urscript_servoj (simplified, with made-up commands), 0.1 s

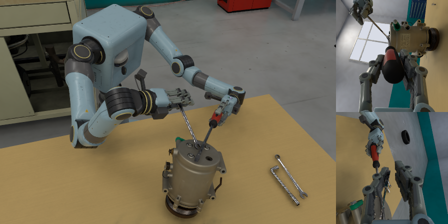R joints 70 45 86 100 -95 81, 598 -335 304, 43 82 -37, 52 11 85, 13. L joints 72 -20 33 92 -75 3, 662 -199 159, -5 -97 22, -5 -22 -97, 30. Torso joints 201. Camera 851 -938 824, -35 67 -65, 88 47 1
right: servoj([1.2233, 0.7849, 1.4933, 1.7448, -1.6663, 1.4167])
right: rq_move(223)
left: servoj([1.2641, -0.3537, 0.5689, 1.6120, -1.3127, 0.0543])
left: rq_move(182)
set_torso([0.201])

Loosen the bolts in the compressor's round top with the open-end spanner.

right: servoj([1.1740, 0.7834, 1.5370, 1.7621, -1.6070, 1.3995])
left: servoj([1.2675, -0.3532, 0.5701, 1.6003, -1.3141, 0.0637])
left: rq_move(253)
